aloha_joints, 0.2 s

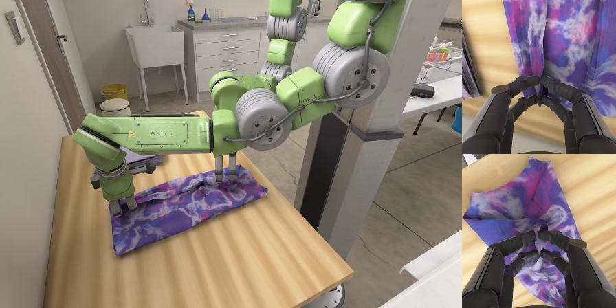R joints -46 -30 33 102 148 116 109, 275 50 42, 4 22 -97, 17 96 23, 0, tips 18 -10 144, 18 6 142, -18 8 143, -18 -8 143. L joints -4 -2 50 43 48 -104 -38, 551 96 31, 8 -27 -96, -24 93 -28, 0, tips 19 8 144, 18 -6 143, -18 -7 143, -18 9 144. Torso joints 766. Base. Camera 365 610 518, -15 -81 -57, -98 18 1
[-0.077, -0.029, 0.873, 0.758, 0.831, -1.814, -0.672, 0.00, 0.019, 0.008, 0.144, 0.018, -0.006, 0.143, -0.018, -0.007, 0.143, -0.018, 0.009, 0.144, -0.808, -0.523, 0.580, 1.785, 2.591, 2.023, 1.903, 0.00, 0.018, -0.010, 0.144, 0.018, 0.006, 0.142, -0.018, 0.008, 0.143, -0.018, -0.008, 0.143, 0.766, 0.000, 0.000, 0.000]

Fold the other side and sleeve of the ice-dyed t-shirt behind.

[-0.077, -0.027, 0.872, 0.758, 0.830, -1.812, -0.673, 0.00, 0.019, -0.014, 0.131, 0.018, 0.022, 0.125, -0.018, 0.025, 0.123, -0.018, -0.022, 0.124, -0.811, -0.520, 0.581, 1.780, 2.593, 2.025, 1.888, 0.00, 0.019, 0.012, 0.132, 0.018, -0.021, 0.126, -0.018, -0.022, 0.124, -0.018, 0.022, 0.125, 0.766, 0.000, 0.000, 0.000]
